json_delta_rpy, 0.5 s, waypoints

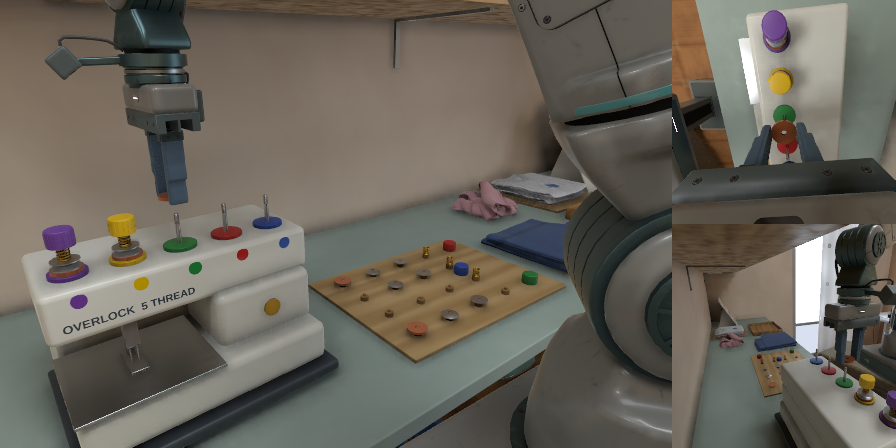R 499 208 278, 0 1 -100, 100 8 0, 32. Base. Camera -44 329 418, 79 -51 -34, -55 -83 -2

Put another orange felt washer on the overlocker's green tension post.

{"arm": {"position": {"x": 0.6, "y": -0.6, "z": -26.5}, "rotation": {"roll": 0.1, "pitch": 0.1, "yaw": 0.0}, "grip": 0.22}}
